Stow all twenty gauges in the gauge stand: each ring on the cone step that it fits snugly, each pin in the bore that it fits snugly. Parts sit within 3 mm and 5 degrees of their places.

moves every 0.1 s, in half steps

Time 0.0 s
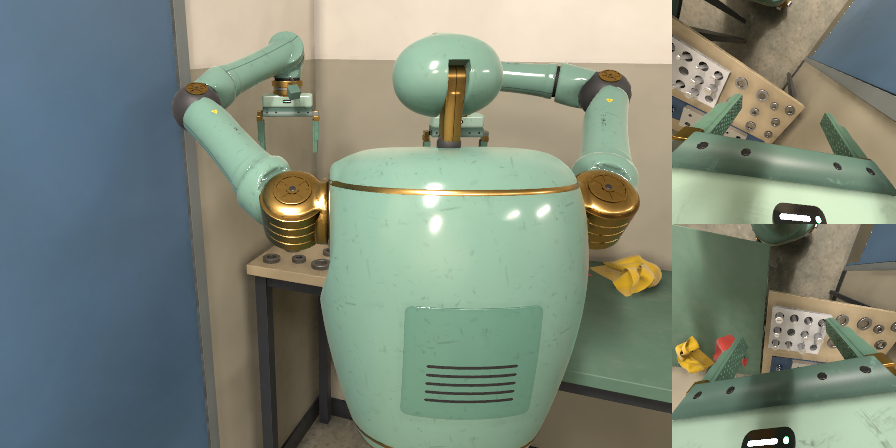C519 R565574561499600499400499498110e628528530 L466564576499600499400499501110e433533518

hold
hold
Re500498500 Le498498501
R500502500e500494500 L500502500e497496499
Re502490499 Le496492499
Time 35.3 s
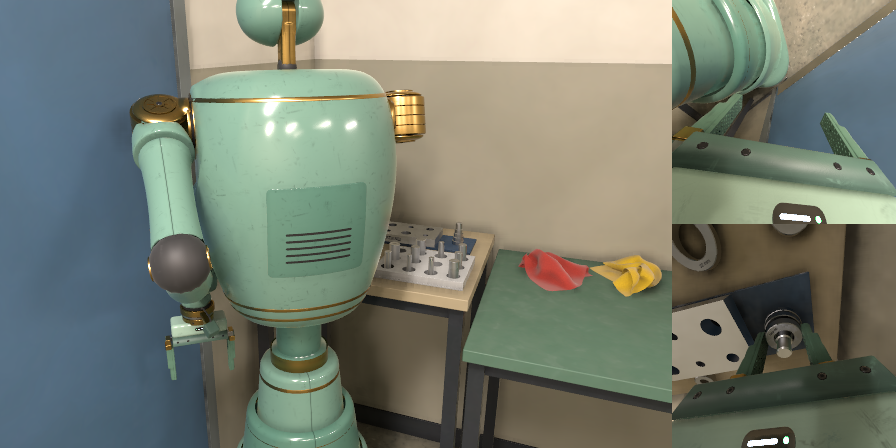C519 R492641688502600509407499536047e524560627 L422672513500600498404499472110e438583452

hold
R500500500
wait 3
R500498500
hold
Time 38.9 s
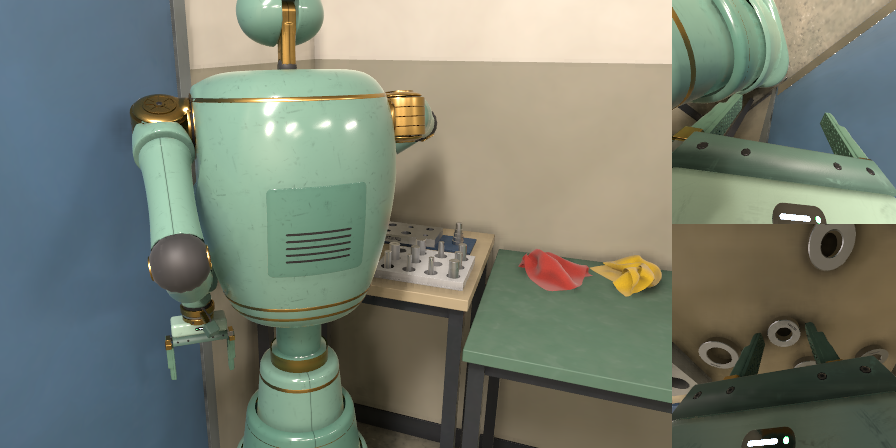C519 R495649632502600509407499536058e553555625 L422672513500600498404499472110e438583452

R503510501
hold
hold
R500500500500500500460
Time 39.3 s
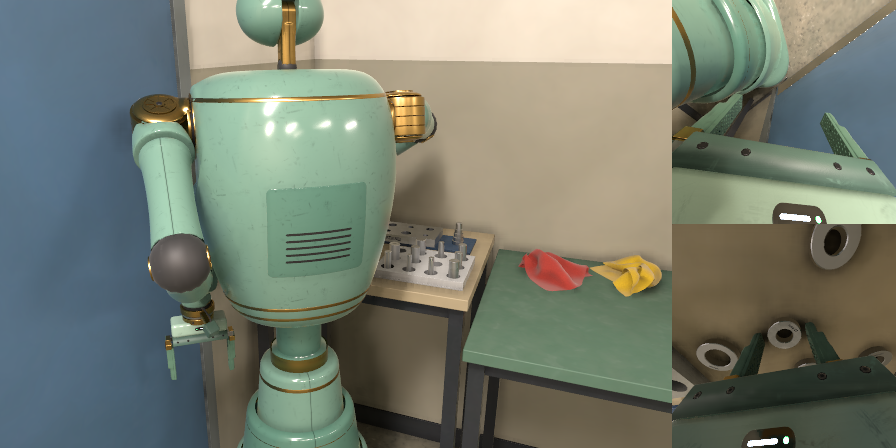C519 R495649632502600509407499536058e553556625 L422672513500600498404499472110e438583452

R500500500500500500460
R500500500500500500460
R500500500500500500490
R500500500500500500490
R500500500500500500490
R500498500
R499486503
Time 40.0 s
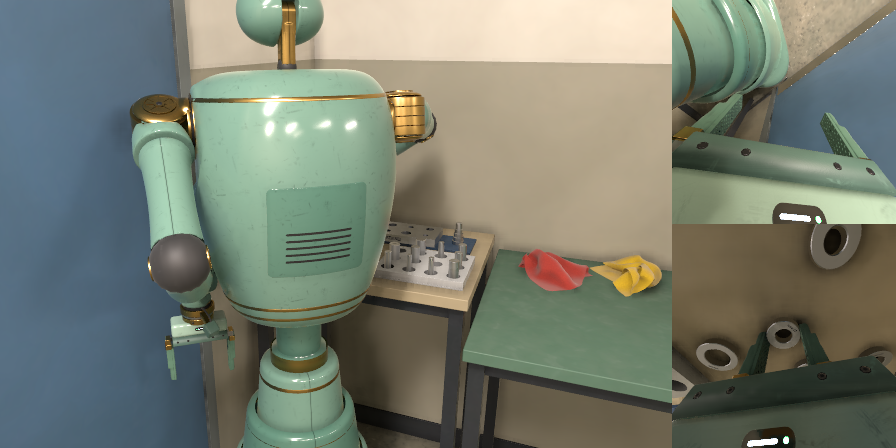C519 R495650632503600509407499536043e553556625 L422672513500600498404499472110e438583452

R497470511
R497460537
R498456566
R496454585
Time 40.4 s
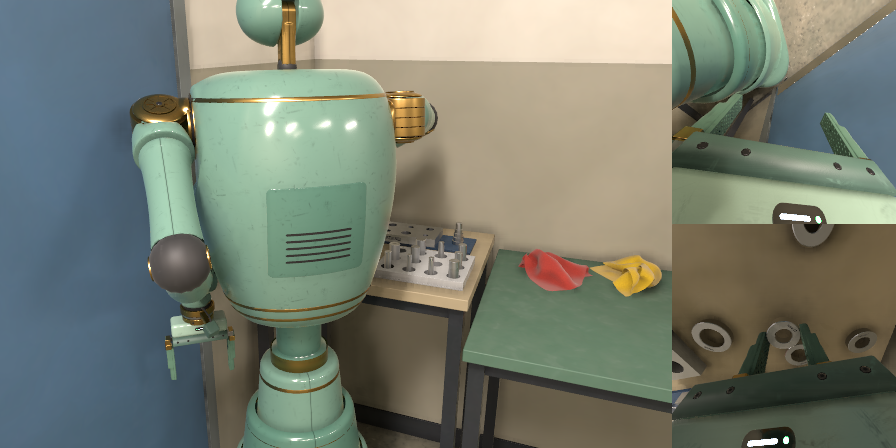C519 R495642640502600509407499536043e554551626 L422672513500600498404499472110e438583452

R495452594
R496452596
R496456596
R496462596
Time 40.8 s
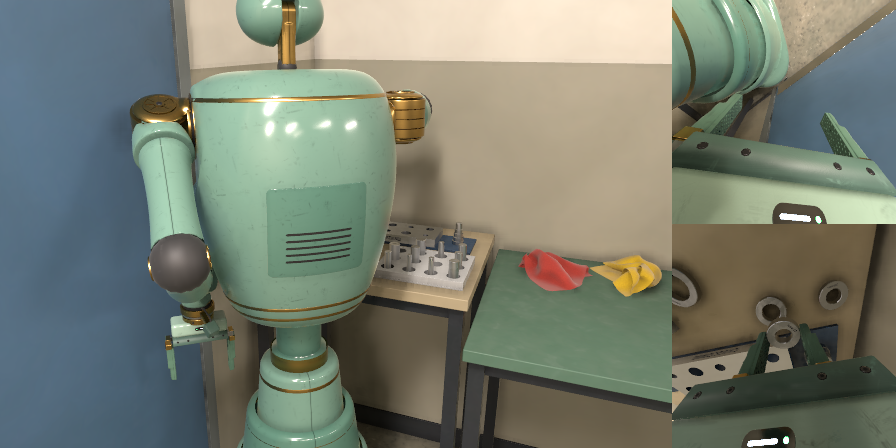C519 R494632661502600508407499536043e549546627 L422672513500600498404499472110e438583452

R494468597
R496474596
R498484591
R498496570
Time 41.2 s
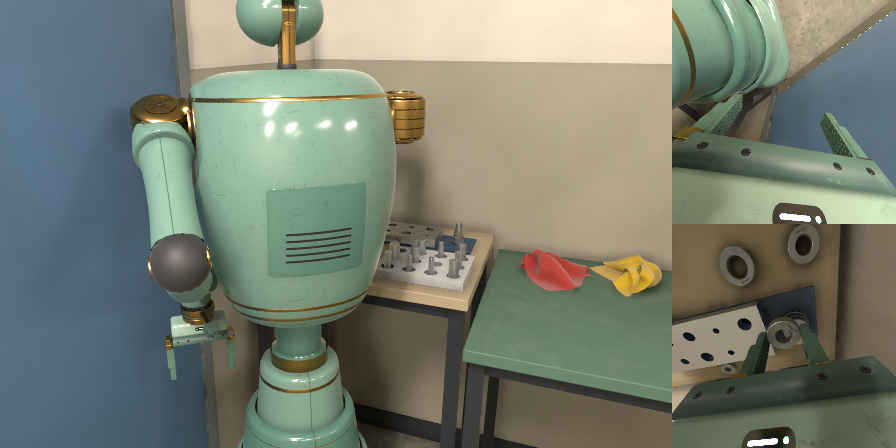C519 R493627681502600508407499536043e537547629 L422672513500600498404499472110e438583452

R498504547
R499510523
R500512506
R500508500
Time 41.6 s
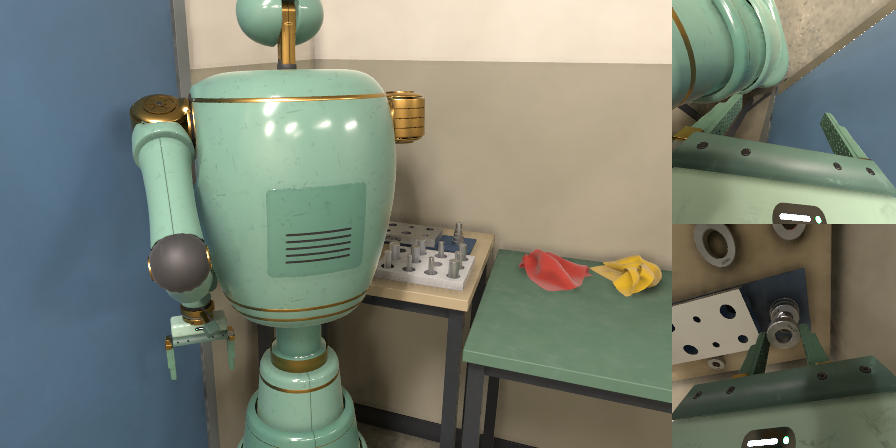C519 R493629688502600509407499536043e531551629 L422672513500600498404499472110e438583452

hold
hold
hold
R501502502
R499508503
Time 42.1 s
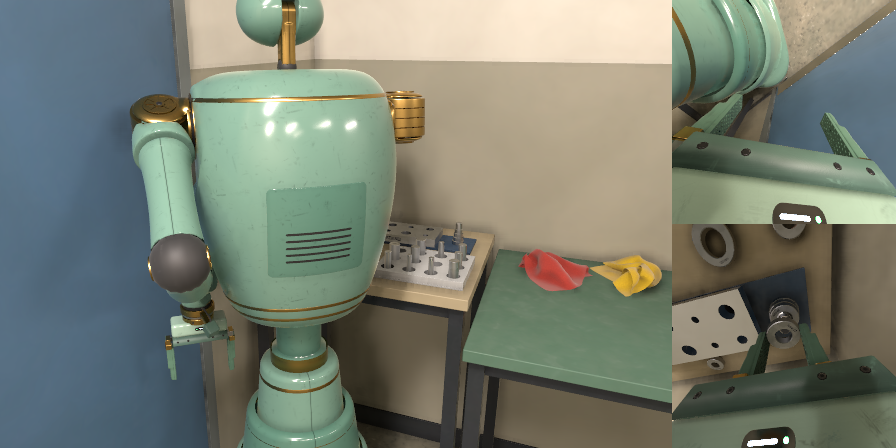C519 R493629688502600509407499536043e530551629 L422672513500600498404499472110e438583452

R496512501
R498514501
R500524500
R500530500
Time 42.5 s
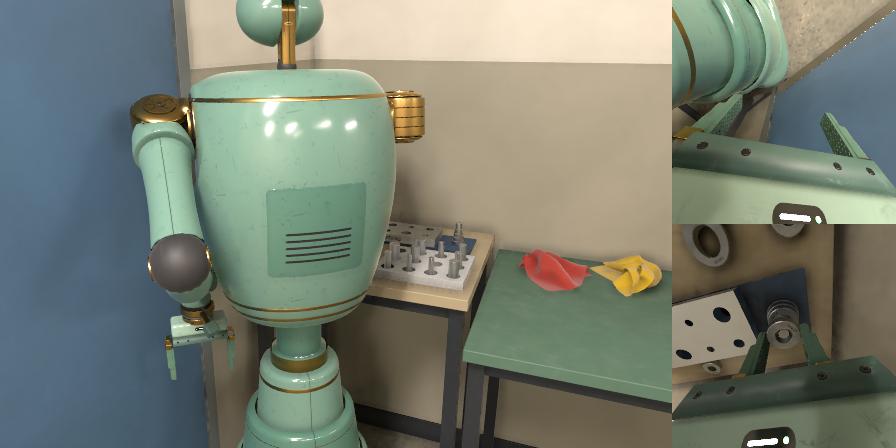C519 R492633688502600509407499536043e528554628 L422672513500600498404499472110e438583452

R498526501
R498516501
R499510498
R500506500
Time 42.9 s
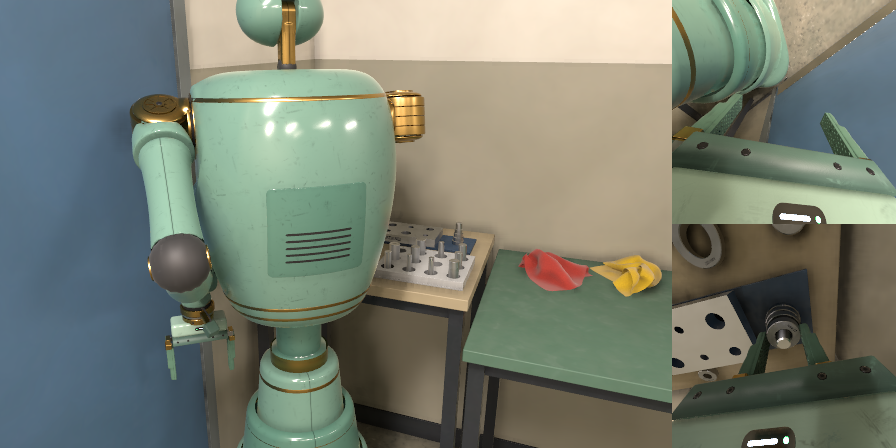C519 R492638688502600509407499536043e526557628 L422672513500600498404499472110e438583452

hold
R500500500
hold
hold
R500498500500500500514
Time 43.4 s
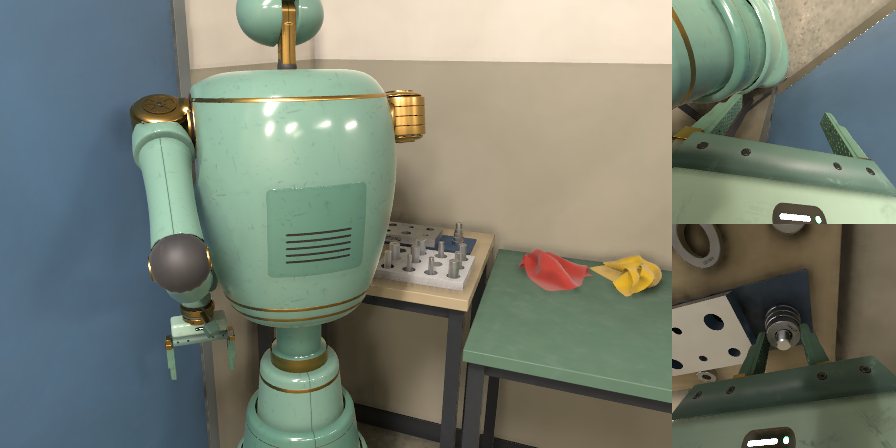C519 R492638688502600509407499536044e525558627 L422672513500600498404499472110e438583452

R500498500500500500511
hold
hold
R501492497
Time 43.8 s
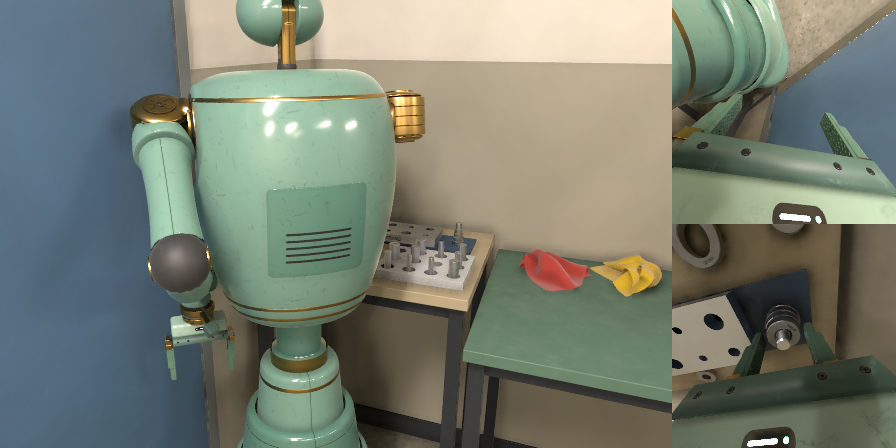C519 R492638688502600509407499536054e525558627 L422672513500600498404499472110e438583452

R500478494
R494470477
R486470450498500501500
R478478425496500501500
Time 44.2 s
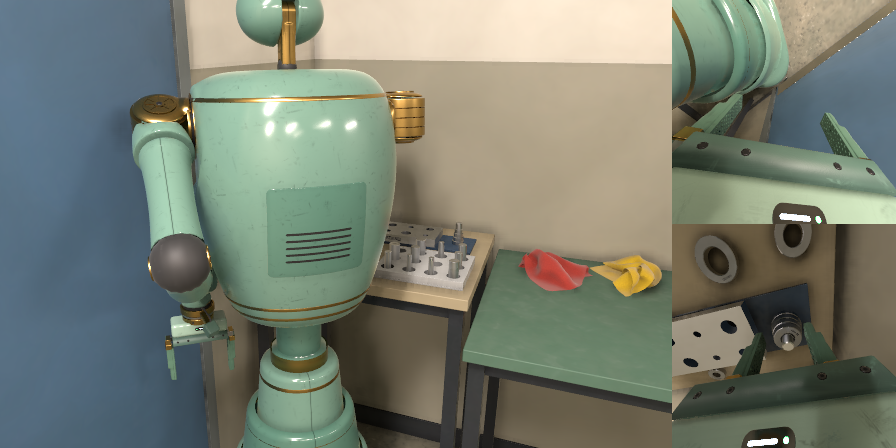C519 R490632681502600509407499536054e532552629 L422672513500600498404499472110e438583452

R473490406
R472504395494500502500
R475514390
R474520389494502502500
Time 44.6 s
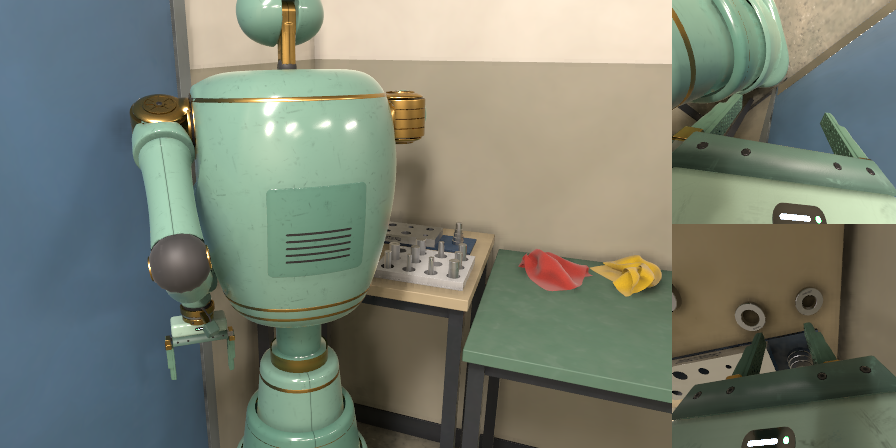C519 R484634659501600507407499536054e541548629 L422672513500600498404499472110e438583452

R472524387494500502500
R472530387494500502500
R472532394494500502500
R473530397494500502500e489530497
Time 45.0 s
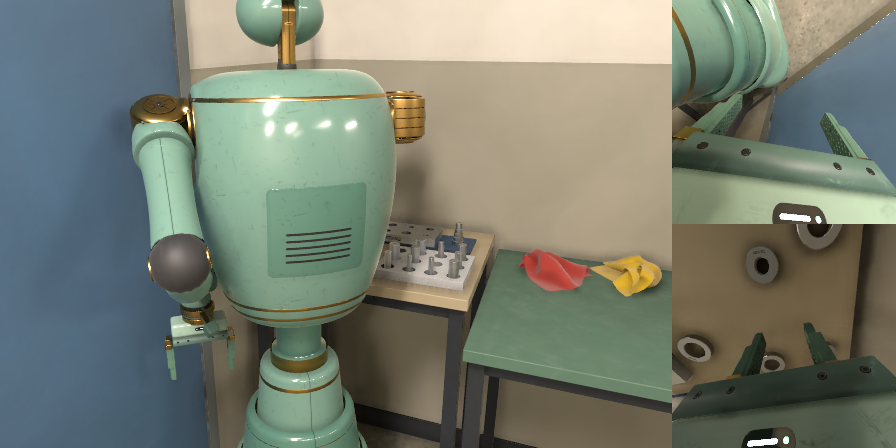C519 R478640635500600503407498537054e541551628 L422672513500600498404499472110e438583452

R471522398494500502500e482530497
R475516411494500502500
R481512437
R488508464
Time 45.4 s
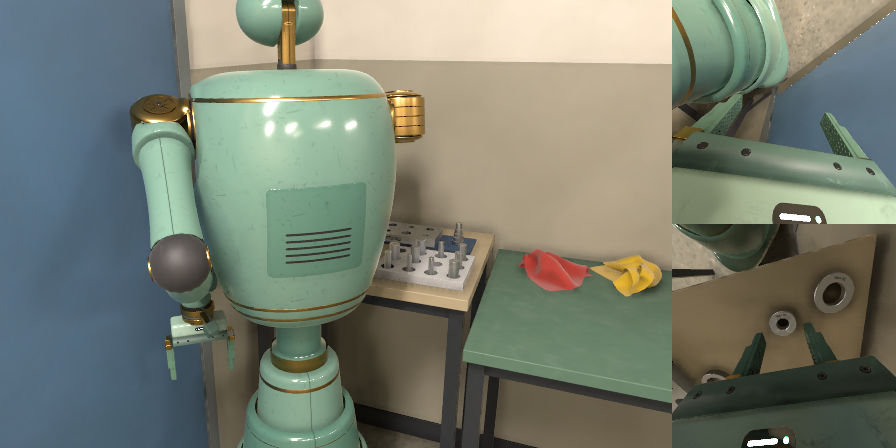C519 R473643619499600501407499537054e537556628 L422672513500600498404499472110e438583452

R495504485
hold
hold
R501512502
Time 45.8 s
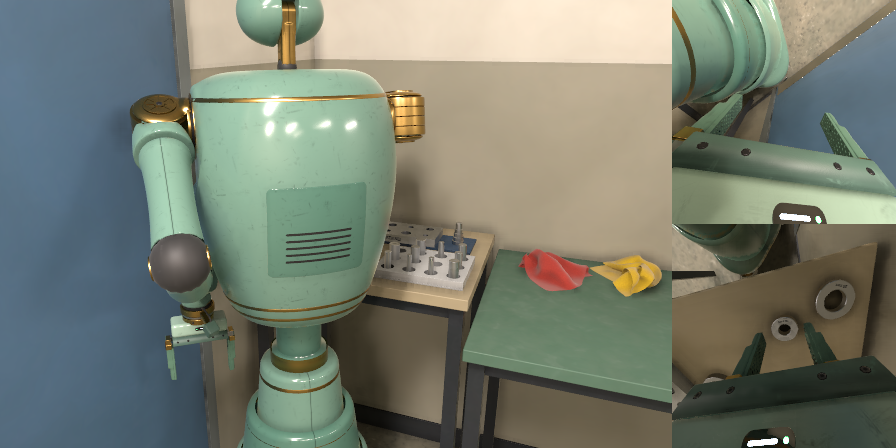C519 R473644618499600500407499537054e536557628 L422672513500600498404499472110e438583452

R501522504
R499524504
R499520503
R501514502
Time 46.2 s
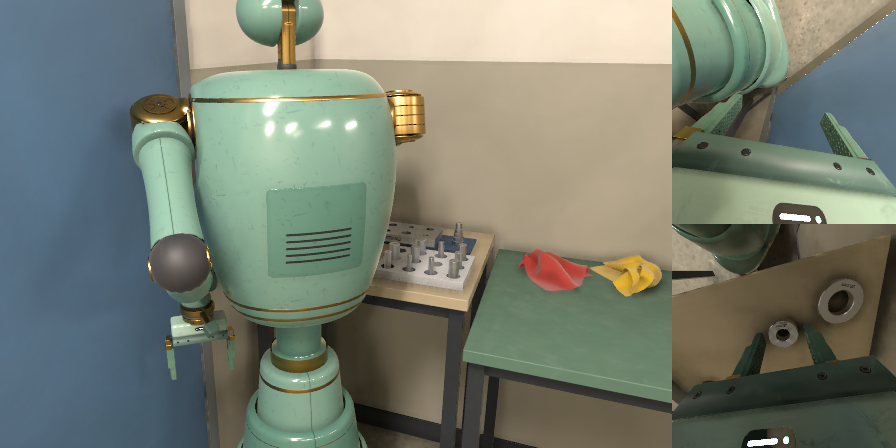C519 R473649618499600500407499537054e535560627 L422672513500600498404499472110e438583452

R500506500
R500502500
hold
R500500500500500500460
R500500500500500500460
R500500500500500500460
hold
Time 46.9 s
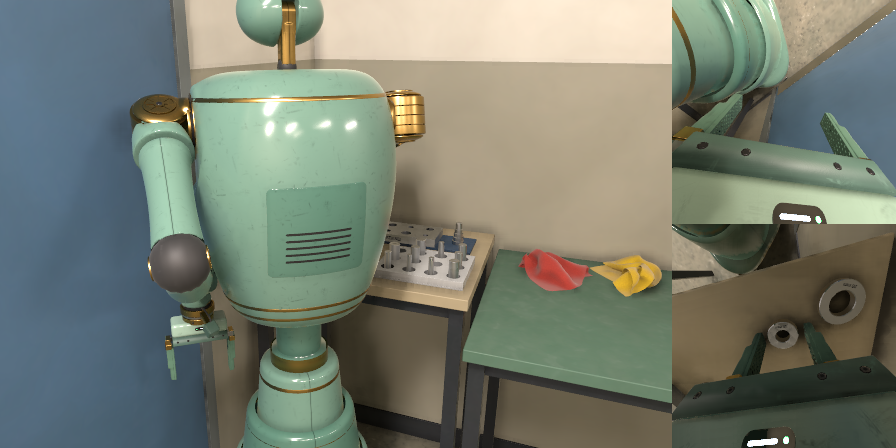C519 R473650619499600500407499537054e535560627 L422672513500600498404499472110e438583452

hold
hold
R500498500500500500490
R500498500500500500490
R500498500500500500490
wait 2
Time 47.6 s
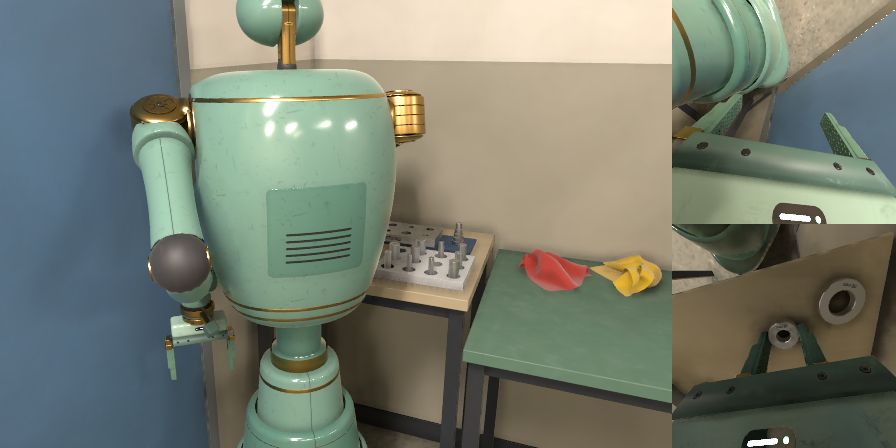C519 R473649619499600500407499537039e535560627 L422672513500600498404499472110e438583452

R501488502
R504478507
R509472527
R513468546500502500500
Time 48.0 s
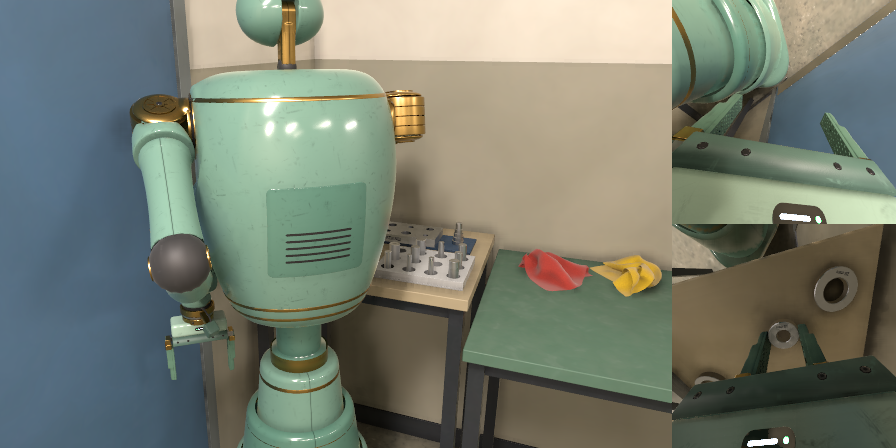C519 R474645623499600500407499537039e537558628 L422672513500600498404499472110e438583452

R519466570500504500500
R524466587500504500500
R525464595500504500500
R525462595500504500500
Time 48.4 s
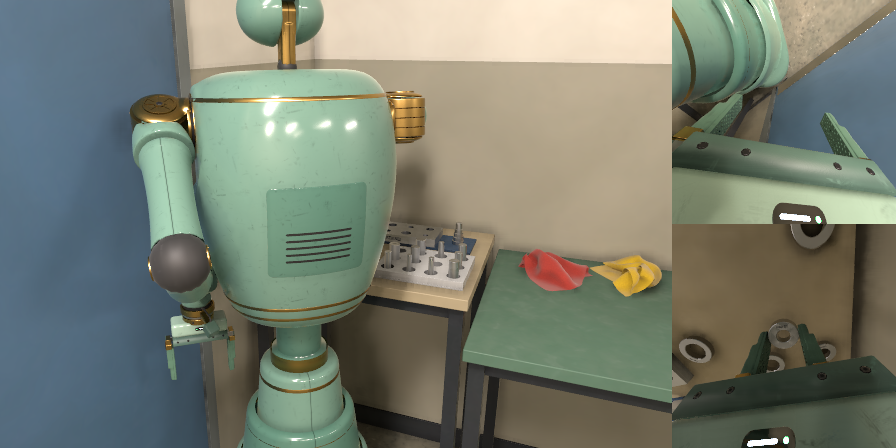C519 R479637641498600500408499540039e541552628 L422672513500600498404499472110e438583452

R525464595500504500500
R525470595502504499500
R528474600502504499500
R531476601502504499500
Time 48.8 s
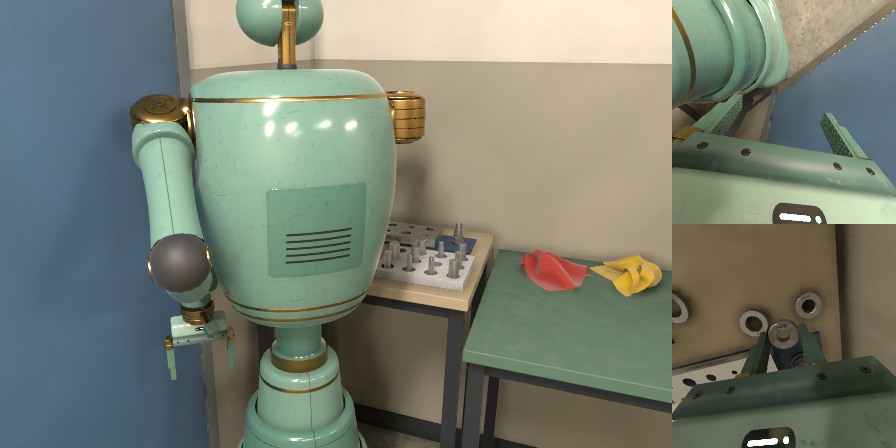C519 R485631663499600500409499542039e541548629 L422672513500600498404499472110e438583452

R528480600502504499500
R525484597502504499500
R523488589502504499500
R519490578
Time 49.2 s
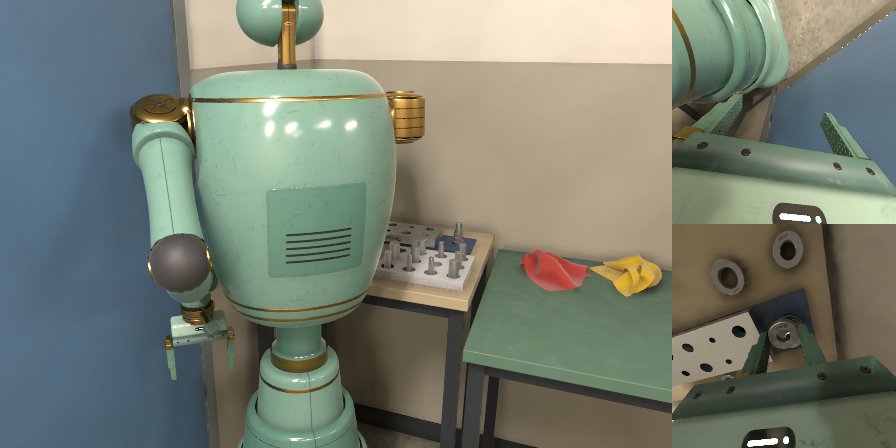C519 R490628683498600500411499545039e532550629 L422672513500600498404499472110e438583451

R512494555502502499500
R506500532
R504508513
R503510501
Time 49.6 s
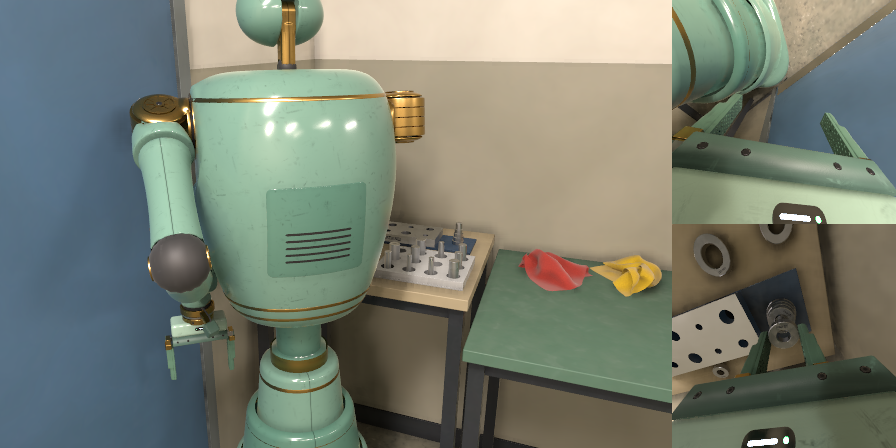C519 R492629689499600500411498546039e522554628 L422672513500600498404499472110e438583452

R501508497
hold
hold
hold
R501502496
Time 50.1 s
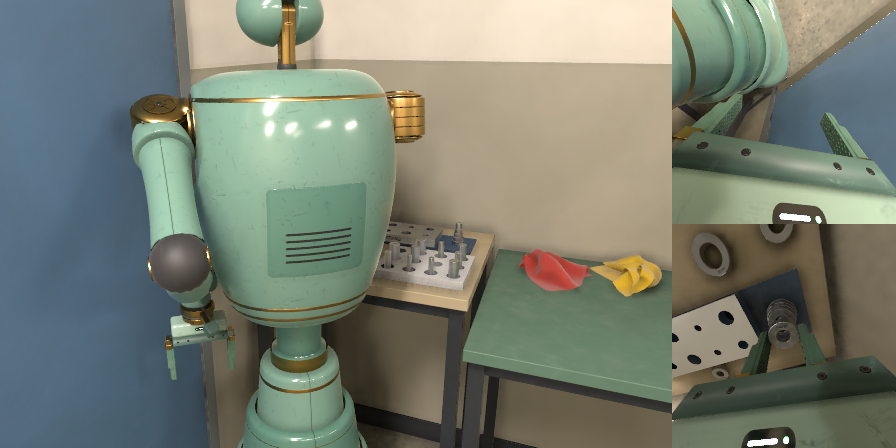C519 R492629689499600501411499545039e522554628 L422672513500600498404499472110e438583452

R499506492
R500510494
R501512496
R501512497
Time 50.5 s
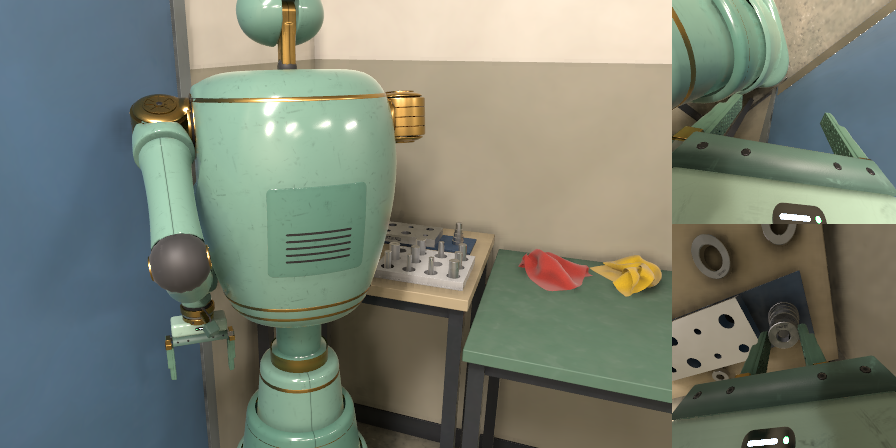C519 R492632688499600501411499545039e523555628 L422672513500600498404499472110e438583452

R500510500
R502510499
R501512497
R500510500
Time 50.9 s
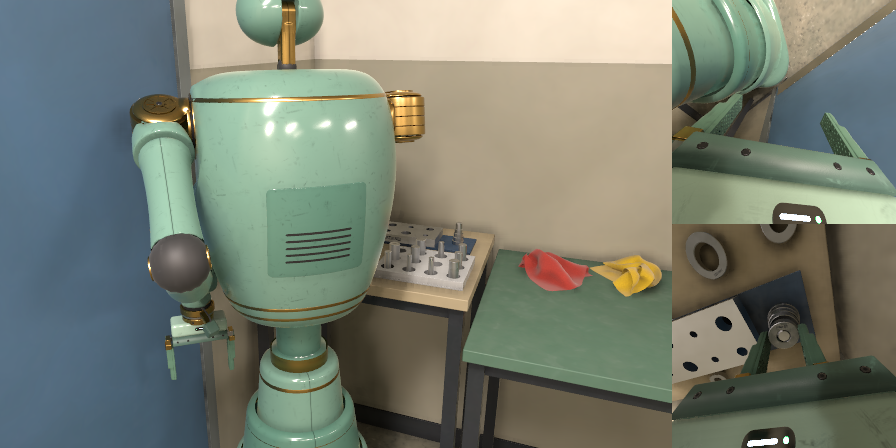C519 R492634688499600501411498545039e522557627 L422672513500600498404499472110e438583452

R500508500
hold
hold
hold
